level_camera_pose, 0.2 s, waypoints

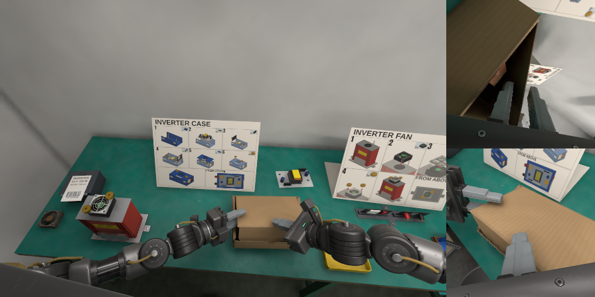R 166 646 265, -55 67 50, 67 0 74, 0. L 60 683 304, 84 25 48, 4 -91 41, 23. Base. Camera 812, 0 75 66, 100 0 0
R542662316445567550567500574000 L515671326584525548504409541023 B500500500

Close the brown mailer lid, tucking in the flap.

R542662317445567550567500574000 L510670323584525548504409541022
